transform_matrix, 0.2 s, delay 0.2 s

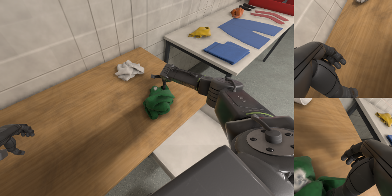R 615 -455 854, 0 0 -100, 73 -68 0, 62, tips 13 2 105, 18 76 105, 3 76 105, -11 76 102, -23 78 91. L 486 218 1022, 0 0 -100, -91 42 1, 49, tips 12 -9 105, 18 -70 105, 3 -70 105, -11 -71 102, -23 -73 92. Base. Head -30 50. Camera 121 -39 1481, 56 -32 -77, -50 -87 0
right matrix: 0.680 0.733 0.001 0.615 0.733 -0.680 0.001 -0.455 0.002 0.000 -1.000 0.854; gripper: 0.062; thumb: 0.013 0.002 0.105; index: 0.018 0.076 0.105; middle: 0.003 0.076 0.105; ring: -0.011 0.076 0.102; little: -0.023 0.078 0.091
left matrix: -0.421 -0.907 -0.004 0.486 -0.907 0.421 0.005 0.218 -0.003 0.006 -1.000 1.022; gripper: 0.049; thumb: 0.012 -0.009 0.105; index: 0.018 -0.070 0.105; middle: 0.003 -0.070 0.105; ring: -0.011 -0.071 0.102; little: -0.023 -0.073 0.092
base: 0.000 0.000 0.000
head: -0.522 0.871

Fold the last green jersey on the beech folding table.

right matrix: 0.680 0.733 0.001 0.611 0.733 -0.680 0.001 -0.452 0.002 0.000 -1.000 0.854; gripper: 0.049; thumb: 0.013 0.009 0.105; index: 0.018 0.068 0.105; middle: 0.003 0.070 0.105; ring: -0.011 0.070 0.102; little: -0.023 0.072 0.092
left matrix: -0.422 -0.907 -0.004 0.486 -0.907 0.422 0.005 0.218 -0.003 0.006 -1.000 1.022
